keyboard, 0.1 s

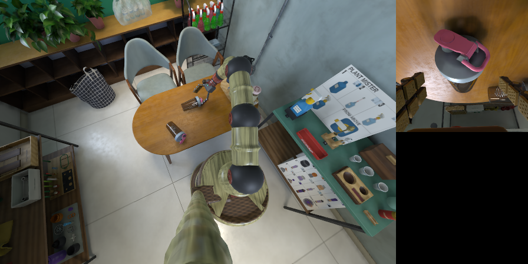R 0 956 674, -63 74 -24, 36 0 -93, 123. Camera 1058, 0 93 36, 100 0 0

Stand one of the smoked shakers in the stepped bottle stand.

> f13
